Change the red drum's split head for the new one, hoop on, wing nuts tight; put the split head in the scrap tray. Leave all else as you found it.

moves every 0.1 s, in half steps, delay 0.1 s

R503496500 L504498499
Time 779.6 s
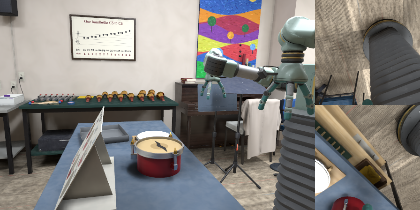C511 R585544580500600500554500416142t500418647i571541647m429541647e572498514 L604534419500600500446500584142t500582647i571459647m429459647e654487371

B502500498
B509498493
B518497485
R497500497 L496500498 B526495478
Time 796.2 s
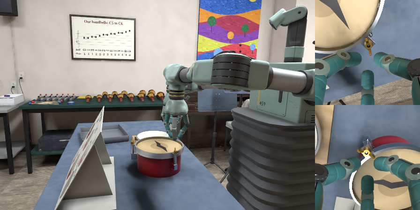C511 R520570512501600500495500400021t500481647i516509646m484509646e548528574 L520569459500600500595500530021t500518646i516491646m484491646e551504396

hold
R502496499 L506496498
hold
L505494496
hold
L503496497
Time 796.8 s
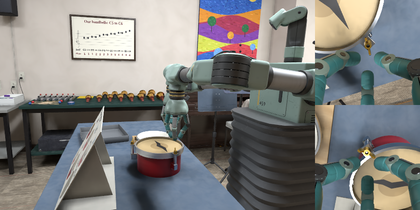C511 R520569512501600500495500400022t500481647i516509646m484509647e548527574 L521569459500600500595500530021t500519647i516491647m484491647e551503395

hold
hold
R505516496500516503500 L501518502501506502500
R506536492500530503500 L498538507501512502500
R508552488500542503500 L495556510501516502500
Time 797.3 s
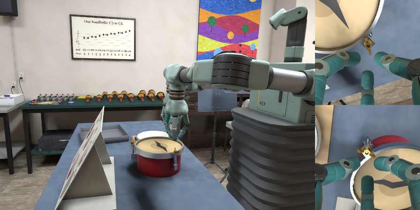C511 R520571512500600500492500400022t500481647i516509646m484509647e548528574 L520570459500600500596500529021t500519647i516490647m484491647e551504395

R508558488498546501500 L495560510500516500500
R505552490500534500500 L495554507501512502500
R505544493500518500500 L500546503501504502500
R503532497500492500500 L502532499501488502500
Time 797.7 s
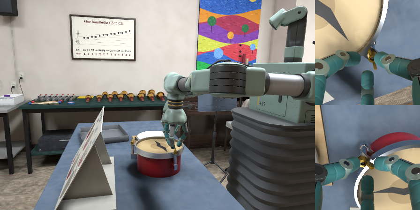C511 R521580510500600500471500404022t500481647i516509647m484509647e549535573 L519580461500600500598500522021t500519647i516490647m484491647e550509397

R506522500500466500500 L502522496500466500500
R507512505500424500500 L499512493500426500500e499532498
R507504508500386500500 L498504491500388500500e502538493
R506498510501360502500 L501502489502362499500
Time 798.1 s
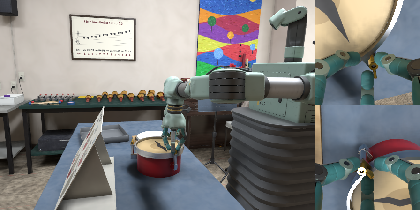C511 R521584511500600500492500400022t500481647i516509647m484509647e549537573 L519584460500600500590500543021t500519647i516490647m484491647e550513397

R504496510501348502500 L501498486500348500500
R501498510501342502500 L504500486500344500500
R498498510500340500500 L505498488500342500500
R495496510500340500500 L508498488500344500500m498502500e505542490
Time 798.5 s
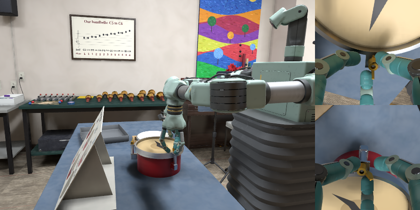C511 R522584512499600500567501426022t500481647i516509647m483510647e550531576 L519584459500600500531500595022t500520647i516490647m485489646e550519395

R494496508500340500500 L509498489502342499500
R492496507500340500500 L512498490502342499500
R491496502500340500500 L513498494500342500500m497502500
R490496501501338502500 L515498495500342500500t500499499
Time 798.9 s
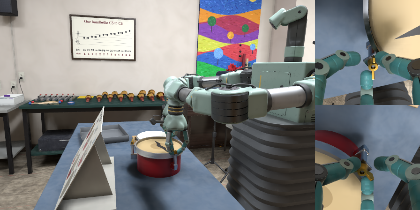C511 R520584514500600500600500504022t500481646i516509647m483510647e550525577 L520584457500600501449499586022t500520647i516490647m484490646e551525393

R490498498501338502500 L516498500500344500500e507548505
R490496495501338502500 L514498501500342500500m497502501e506550510
R492496494500340500500m501500499 L514498504500342500500t500499500e506550516
R492496491500340500500 L514498507500342500500e506546519
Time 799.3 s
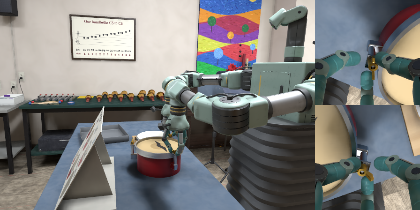C511 R518584514499600500561500579022t500481646i516509647m483510647e550521577 L522584457500600501402499518022t500519646i516490647m484490646e552532393

R495498488500340500500m502500499 L512498508502344499500m497503501
R498498489501342502500 L509498511502346499500e503526519
R499496487501344502500t500499501 L506498510502348499500e499510517
R502496487501346502500 L504498510499348498500e496492511
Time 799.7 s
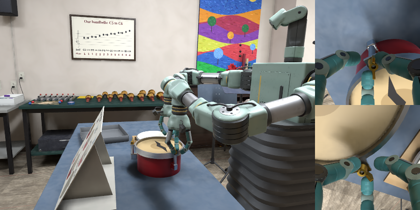C511 R517584512499600500479500598022t500481646i516509647m482510647e548516575 L523584458500600501421500438022t500519647i516490647m483491647e553539395

R505498488500346500500m503499500 L501498510499348498500e495490512
R506498489502346499500 L498498510500350500500t500498500m498501500e495488512
R509498489502348499500 L497498508500350500500e496492511
R508498491501366502500 L495498507500368500500e497488508
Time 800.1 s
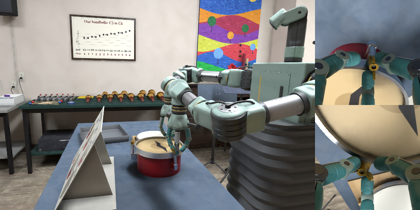C511 R517584511500600500414500550022t500481647i516509647m483509647e547512574 L523584460500600500492500400022t500519647i516490647m483491647e552538397

R509498492501394502500 L495498504502394499500t500499499e497490505
R506496495500458500500 L498496501500458500500
R506496498500528500500t500500499 L500496500500528500500e493464495
R503486497500590500500m502501499 L502486499500590500500
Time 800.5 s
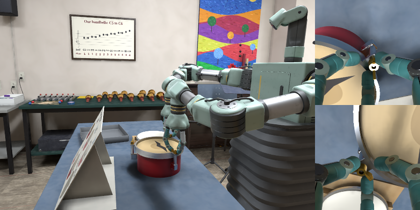C511 R518584510500600500400500503022t500481647i516509647m483509647e546509573 L522584461500600500540500408022t500519647i516490647m483491647e552536398

R503474497500630500500 L502472499501630502500m499500500
R504464499498648501500m502500499 L503462497501648502500m501499500
R503460500498658501500m501500499 L503460497501658502500m502498500
R504468502498660501500m499500500 L503468497500660500500t500501500
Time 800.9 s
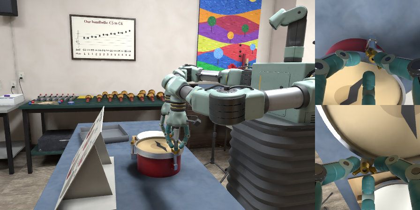C511 R518580510499600500423500564021t500480646i516509647m485510646e546511573 L522580461499600500474500403022t500518646i516490647m482491647e550527396

R504480502500662500500 L503480497500660500500
R504490502500662500500m498500501 L502490496500660500500
R504494502499662498500 L502496496500662500500
R503496500500662500500 L500496494498662501500
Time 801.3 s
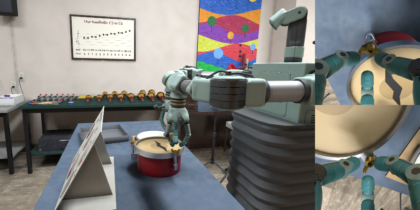C511 R519577510499600500500500600022t500480646i516509647m484510646e547513574 L522577461500600500410500457022t500519646i516490647m484490647e550517396

R504496502500662500500 L502496496500662503500
R503498500500662500500 L502496496501662502500
R506498500498662501500 L502498496500662500500e501474504
R504498502498662501500 L502498496500660500500
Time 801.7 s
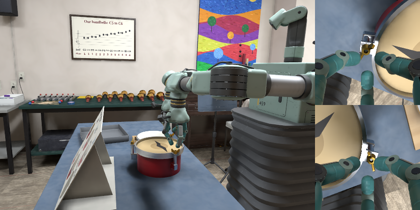C511 R519577511500600500577500564022t500480646i516509647m484510647e547518575 L522577460500600500410500543022t500519646i516490647m484490647e550511396

R504498502500660500500 L502498496498660501500
R504496502500660500500 L500496497501662502500
R503496500500662500500 L502496496501662502500
R503496500500662500500 L502496496500662500500
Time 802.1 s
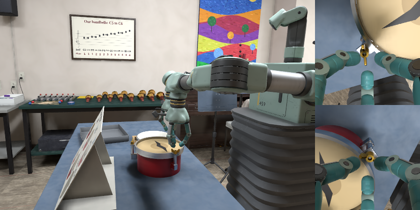C511 R519577511499600500598501482022t500480646i516509647m484510647e548523575 L522577460500600500475500597022t500519646i516490647m484490647e550506396

R504498499500662500500 L502498496500662500500
R503498500500662500500 L502498496498662501500
R504498502498662501500 L502498496501662502500e500490506
R504498502498662501500 L502498496501662502500
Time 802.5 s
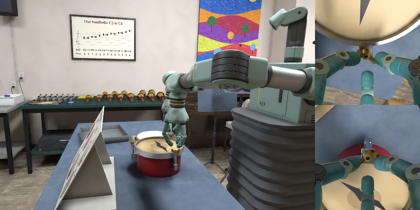C511 R519577511500600500548500412022t500480646i516509647m484510647e548528574 L521577460500600500559500581022t500519646i516490647m484490647e551502397

R504498502498662501500 L502496496501662502500
R503498500499660498500 L500496494498662501500
R503498500499660498500 L502498496498660501500
R503496500500626500500 L500498497498626501500
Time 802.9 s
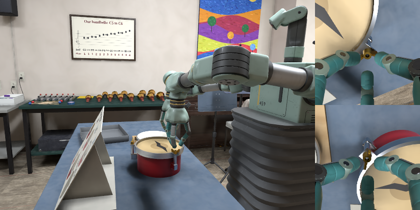C511 R519577512499600500463500407022t500480646i516509647m484510647e549534573 L521577459500600500600500506022t500519646i516490647m484490647e551499397

R504496499500580500500 L503498497500578500500
L502496499500536500500
R504498499
hold
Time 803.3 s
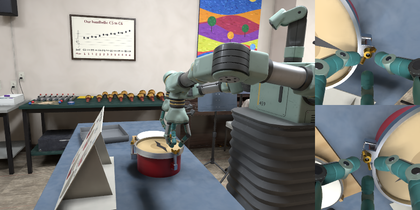C511 R519577512500600500426500432022t500480646i516509647m484510647e549538572 L521577459500600500593500462022t500519646i516490647m484490647e551498398

hold
R508506506 L496506493
R515514511 L491514487
R515524511 L491526487
